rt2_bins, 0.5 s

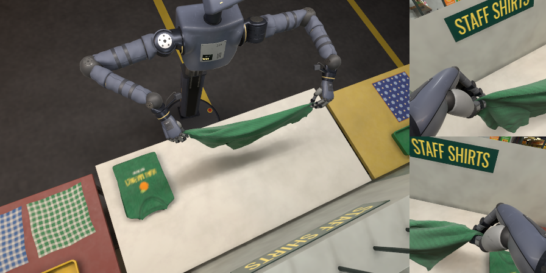R 470 -220 473, 15 49 -86, 99 0 17, 0, tips 16 38 125, 21 50 126, 7 48 126, -13 47 121, -28 49 109. L 458 461 472, 16 -34 -92, -98 0 -17, 0, tips 15 -35 125, 22 -50 126, 2 -49 126, -13 -47 122, -27 -49 109. Base. Camera 865 -364 1584, -31 19 -93, 27 96 11

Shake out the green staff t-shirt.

0 128 128 128 128 128 128 255 128 128 128 128 128 128 128 128 128 128 128 128 128 128 128 128 128 128 128 128 128 255 128 128 128 128 128 128 128 128 128 128 128 128 128 128 128 128 128 128
